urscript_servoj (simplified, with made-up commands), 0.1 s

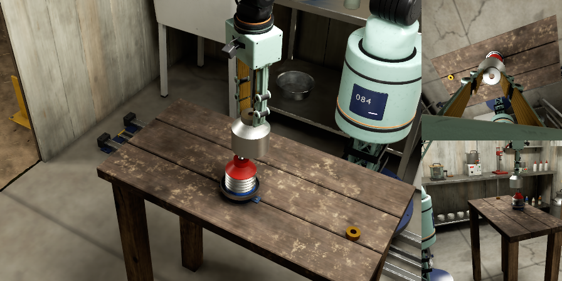R joints 10 29 96 1 56 15, 780 -126 294, -2 2 -100, -44 -90 -1, 53. Torso joints 157. Camera 1777 396 1124, -65 -42 -64, -54 84 0
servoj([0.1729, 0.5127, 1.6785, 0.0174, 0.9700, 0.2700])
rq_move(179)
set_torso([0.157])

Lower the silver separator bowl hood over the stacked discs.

servoj([0.1870, 0.5508, 1.6938, 0.0002, 0.9015, 0.2669])
rq_move(192)
